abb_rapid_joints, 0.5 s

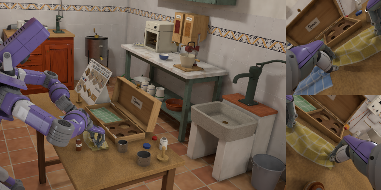R joints 93 60 -87 121 33 -65 72, 496 -195 29, 2 0 -100, 100 2 2, 0, tips 15 40 125, 21 51 126, 4 49 125, -13 47 122. L joints 101 23 -99 113 28 -87 98, 487 -10 31, 9 0 -100, -100 -2 -9, 28, tips 15 -25 125, 22 -68 126, 4 -69 125, -13 -70 122. Torso joints 411. Base. Camera -39 -1528 877, 48 80 -35, 87 -49 8
T_ROB_R: MoveAbsJ [92.5,60.2,-86.7,121.2,33.1,-65.4,72.3], vmax, fine, tool0;
T_ROB_R: g_MoveTo 0.0;
T_ROB_R: Set_thumb [15.4,40.0,125.3];
T_ROB_R: Set_index [20.9,50.5,125.7];
T_ROB_R: Set_middle [3.6,48.9,124.9];
T_ROB_R: Set_ring [-12.5,47.0,121.9];
T_ROB_L: MoveAbsJ [101.1,22.9,-98.9,113.5,27.7,-87.3,98.3], vmax, fine, tool0;
T_ROB_L: g_MoveTo 28.1;
T_ROB_L: Set_thumb [15.0,-25.4,124.8];
T_ROB_L: Set_index [21.6,-68.3,126.0];
T_ROB_L: Set_middle [4.1,-68.8,125.2];
T_ROB_L: Set_ring [-12.7,-69.7,121.9];
Set_torso [411.5];
Set_base [0.0,0.0,0.0];

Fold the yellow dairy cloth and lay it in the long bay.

T_ROB_R: MoveAbsJ [93.6,60.3,-85.8,121.5,34.9,-66.4,71.3], vmax, fine, tool0;
T_ROB_R: Set_thumb [19.3,75.3,106.7];
T_ROB_R: Set_index [18.9,30.7,116.6];
T_ROB_R: Set_middle [4.8,40.4,120.2];
T_ROB_R: Set_ring [-12.5,47.3,121.5];
T_ROB_L: MoveAbsJ [102.4,23.2,-97.2,113.6,29.7,-87.8,96.8], vmax, fine, tool0;
T_ROB_L: g_MoveTo 31.6;
T_ROB_L: Set_thumb [14.9,-23.5,124.8];
T_ROB_L: Set_index [20.9,-69.9,125.1];
T_ROB_L: Set_middle [4.0,-70.2,124.9];
T_ROB_L: Set_ring [-13.1,-70.1,122.0];
